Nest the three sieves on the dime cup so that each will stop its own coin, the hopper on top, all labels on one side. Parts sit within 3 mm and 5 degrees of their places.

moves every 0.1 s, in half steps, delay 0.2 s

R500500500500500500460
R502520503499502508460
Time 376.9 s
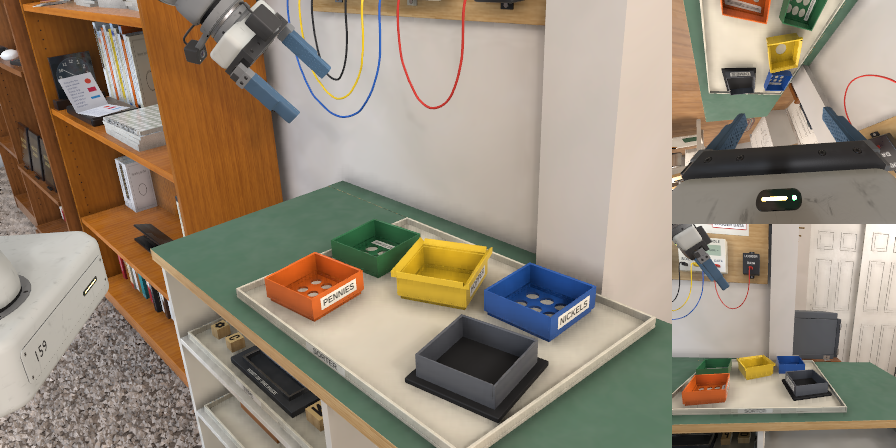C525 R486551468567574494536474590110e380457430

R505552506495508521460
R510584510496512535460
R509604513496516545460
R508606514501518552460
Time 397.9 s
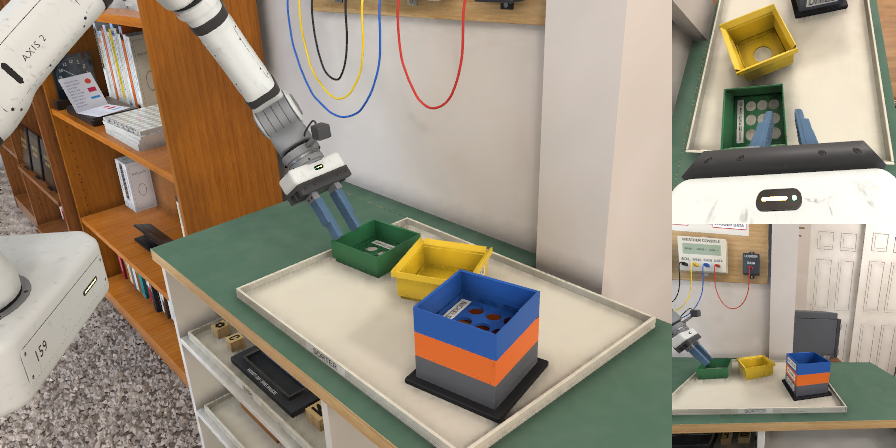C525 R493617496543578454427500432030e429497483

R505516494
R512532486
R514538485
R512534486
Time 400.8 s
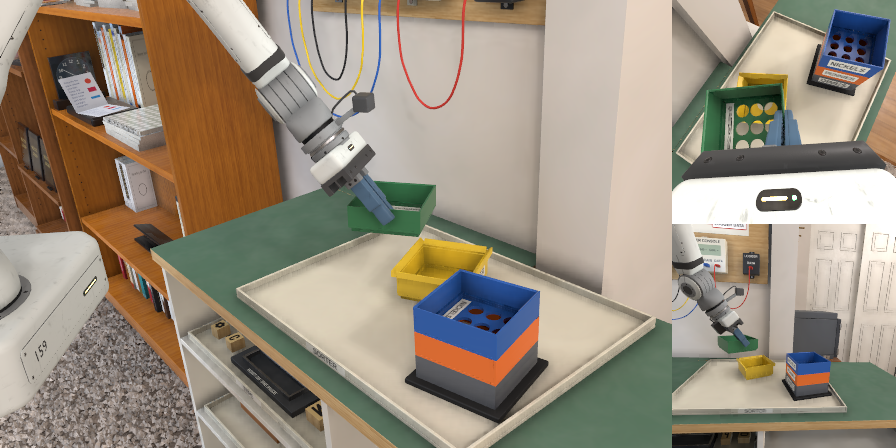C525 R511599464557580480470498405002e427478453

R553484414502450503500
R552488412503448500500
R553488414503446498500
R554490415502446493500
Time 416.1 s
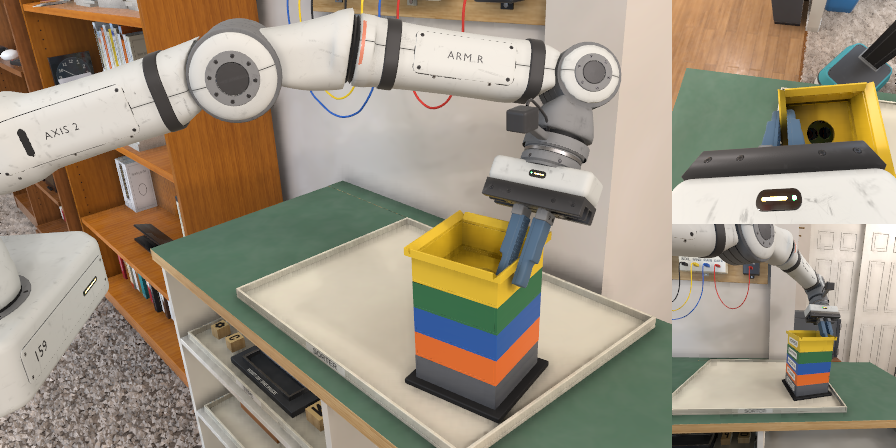C525 R537593403459580457425496566009e469533427

R498502501500500500522
hold
hold
hold
hold
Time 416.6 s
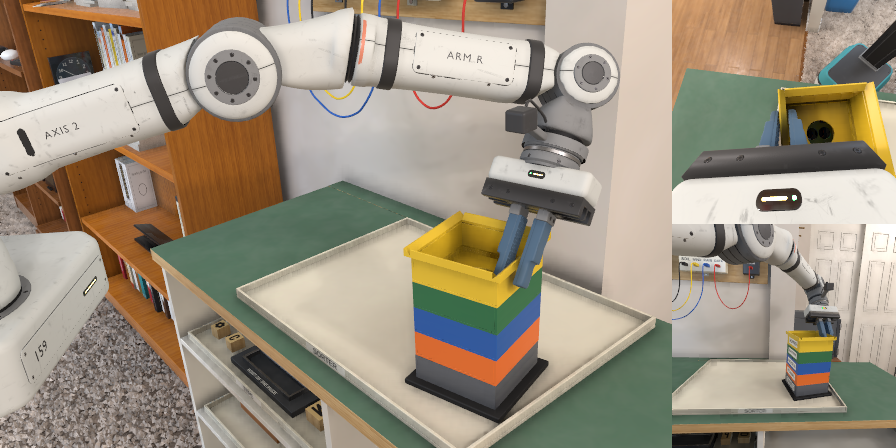C525 R537593403459580457425497566017e469532427

hold
R500486500
R500464500
R500440500
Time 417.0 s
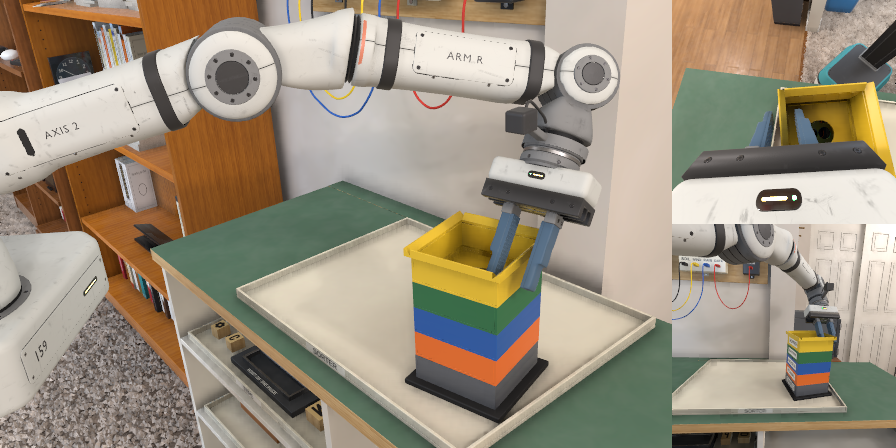C525 R537593403459580457425497566031e469532427

R498424501
R498426501
R498438501
R500460500
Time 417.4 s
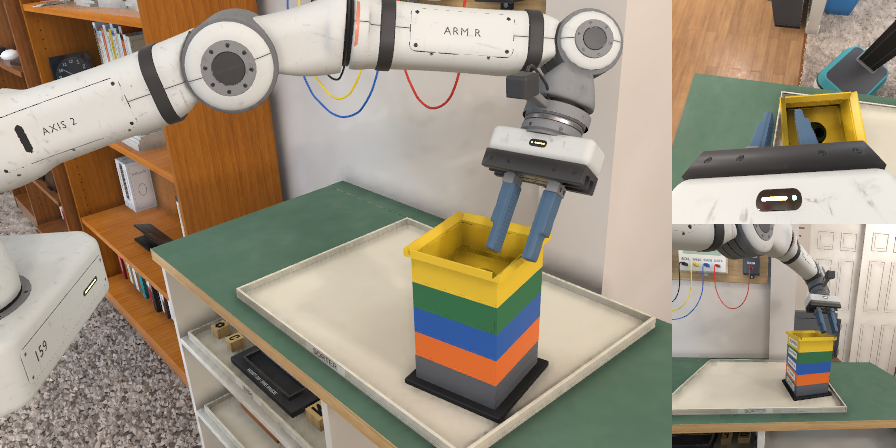C525 R537582404459580457425497566031e469530427

R499482498
hold
hold
hold
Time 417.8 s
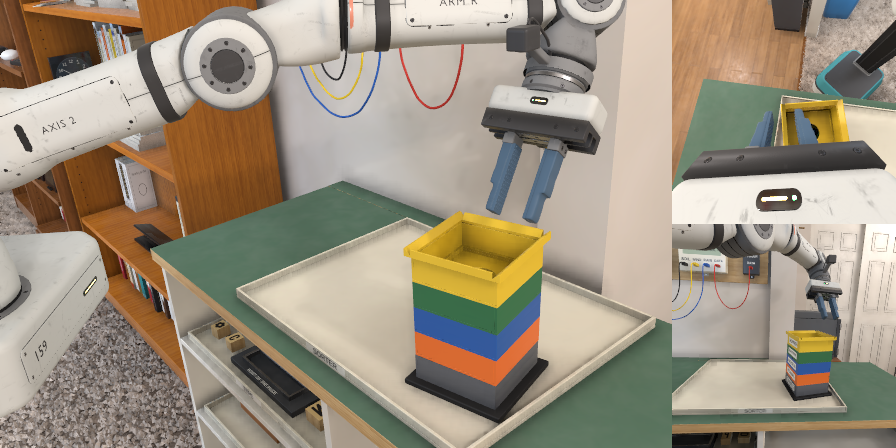C525 R537573404459580457425497566031e469529427

hold
hold
hold
hold
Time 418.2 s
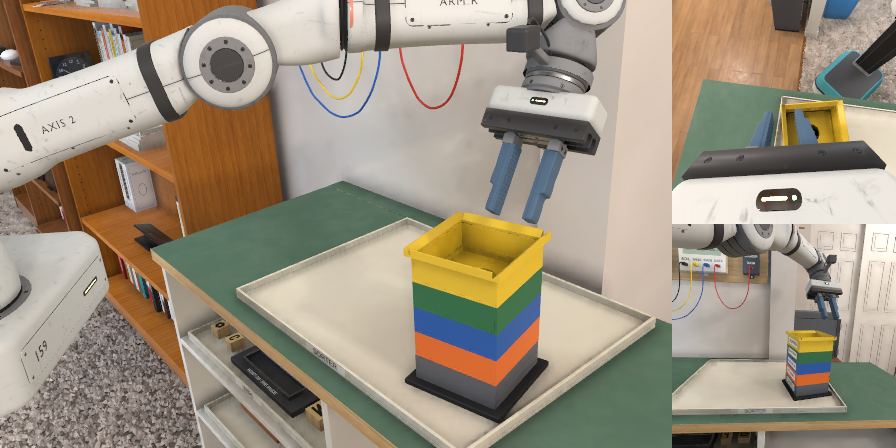C525 R537573403459580457425496566031e468529427

hold
hold
hold
hold
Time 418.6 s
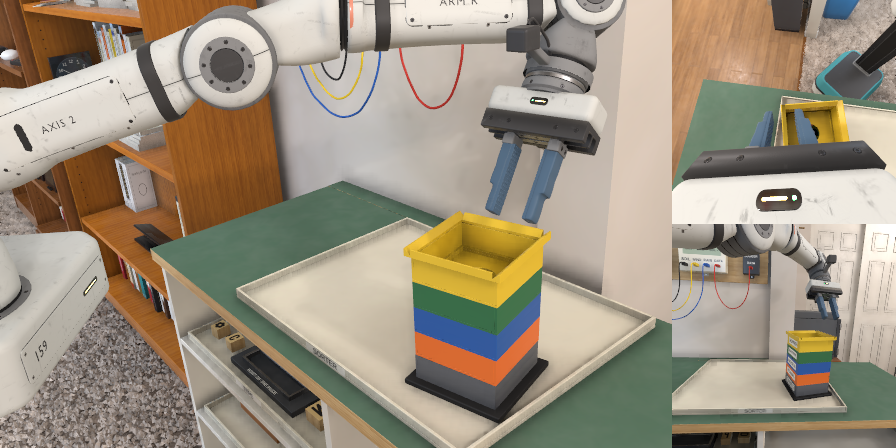C525 R537573403459580457425496566031e468529427

done
